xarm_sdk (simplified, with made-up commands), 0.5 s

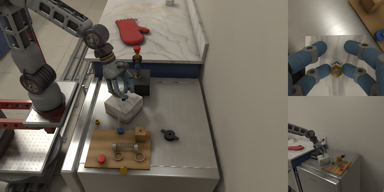R 770 -156 119, 39 -24 -89, -53 -85 0, 22, tips 18 -19 146, 18 19 147, -18 16 145, -18 -15 145. Base. Camera 872 -805 746, -3 71 -70, 100 4 0
arm.set_servo_cartesian([769.9, -156.4, 118.7, -179.9, -27.3, -31.9])
arm.set_gripper_position(150)
arm.move_thumb(18.4, -19.3, 146.4)
arm.move_index(18.4, 18.9, 146.9)
arm.move_middle(-18.4, 15.5, 145.4)
arm.move_ring(-18.4, -15.1, 145.2)
base.move(0.0, 0.0, 0.0)

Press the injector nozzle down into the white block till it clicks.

arm.set_servo_cartesian([768.9, -156.0, 136.7, -179.9, -27.3, -31.9])
arm.set_gripper_position(154)
arm.move_thumb(18.4, -19.5, 146.4)
arm.move_index(18.4, 19.5, 146.9)
arm.move_middle(-18.4, 18.9, 146.4)
arm.move_ring(-18.4, -18.9, 146.8)
base.move(0.0, 0.2, 0.0)
